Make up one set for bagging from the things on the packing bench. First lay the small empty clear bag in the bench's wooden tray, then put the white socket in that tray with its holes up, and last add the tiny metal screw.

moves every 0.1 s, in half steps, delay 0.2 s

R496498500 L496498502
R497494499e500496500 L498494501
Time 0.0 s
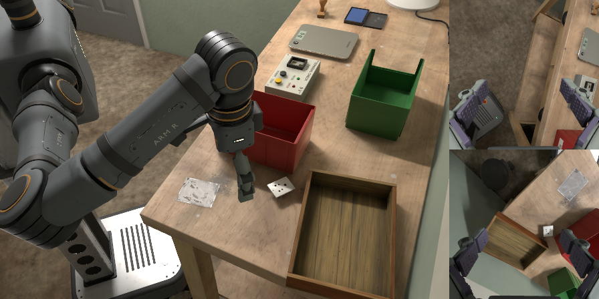C548 R496630354500600500470500596106e429609325 L448635555538588529592467480106e348588560

R497486499e500486500 L498486501e500486500
R497472499e500470500 L497472499e500472500
R496456502e496452502 L496456500e500460500
R496442502e490424502 L496442500e499436492
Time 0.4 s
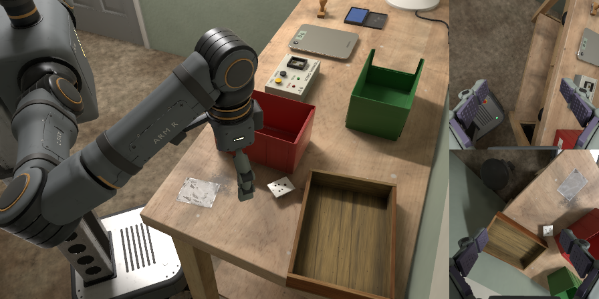C548 R496629354500600500470500596106e429608325 L449634555538588529592467480106e348586560

R496432502e485406505 L496434502e497422484
R496434500e486410504 L498434501e498422486
R497438499e493428503 L498440501e499434492
R497444499e498442501 L497446499e502444499
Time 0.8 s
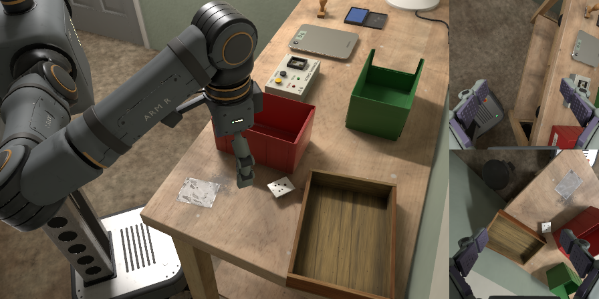C548 R495619354500600500470500596106e427597325 L448624555538588529592467480106e348577559

R500446500e500448500 L498448501e500448500
R498448501e500450500 L498448501e501448502
R498444501e498444501 L496444502e499444498
R496444500e498442501 L496444500e499442498
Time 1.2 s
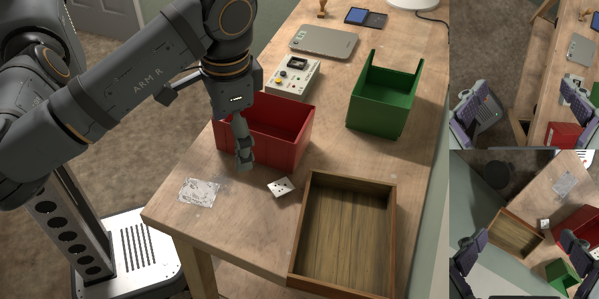C548 R496609354500600500470500596106e426585325 L449615555538588529592467480106e348566558

R496446500e500448500 L496446500e500448500
R496448500e502452499 L497448499e501450502
R498448501e502450499 L498448501e501450502
R498452501e507464497 L498452501e503456507
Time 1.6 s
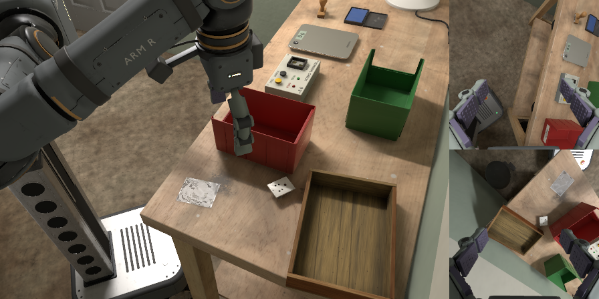C548 R495600354500600500470500596106e426576325 L448605555538588529592467480106e348557558

R498462501e518492496 L496462502e505474517
R496476502 L496478500
L496490502
hold
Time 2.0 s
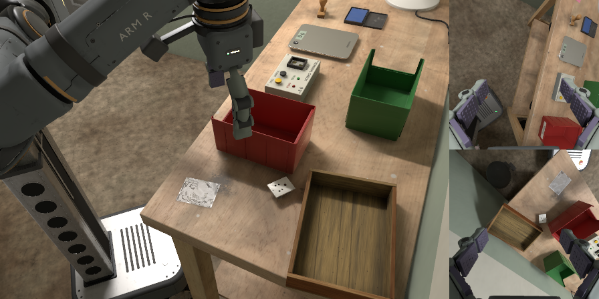C548 R496593354500600500470500596106e428570325 L448598555538588529592467480106e348550559

hold
hold
R495498498
hold
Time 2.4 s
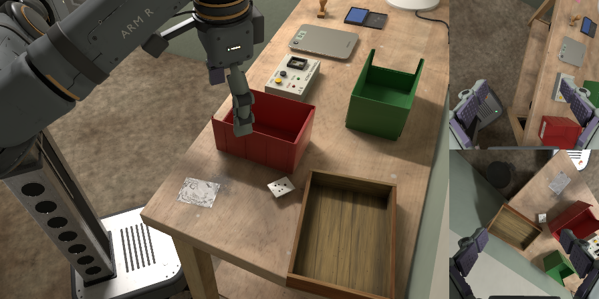C548 R496592354500600500470500596106e428570325 L449597555538588529592467480106e348550561

hold
R500506500500496500500
R506524504497488499500
R514548507494474501500
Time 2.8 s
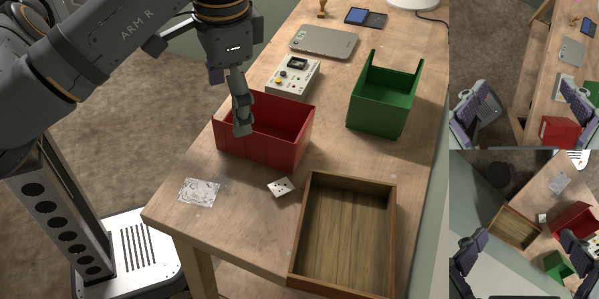C548 R496592354500600500470500595106e428570325 L448597555538588529592467480106e348550560

R523576514490460502500
R530602519487446501500e527552506
R532624528487434501500e533580510
R529644537487420501500e536608517
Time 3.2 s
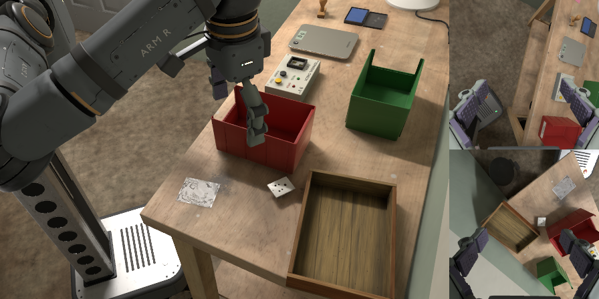C548 R499601355499600496455503589106e431576325 L448597555538588529592467480106e348550560

R524660546486410502500
R516670556485402500500
R504674570486396497500
R489670579488392497500
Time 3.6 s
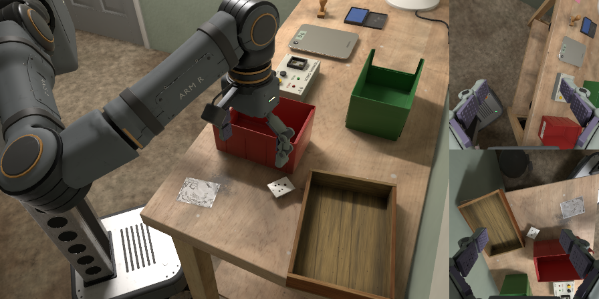C548 R504627361501599488419508558106e437592327 L449597555538588529592467480106e348550560

R475662587489390494500
R462646589488392492500
R452628589487398490500
R444606581484406489500
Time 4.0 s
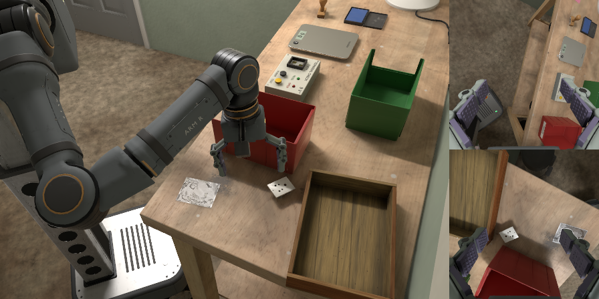C548 R503657375512598485401512497106e434617335 L449597555538588529592467480106e348550560

R440584572483414490500
R439562560480424489500
R440544543478434490500 L497498499
R443528529476444491500
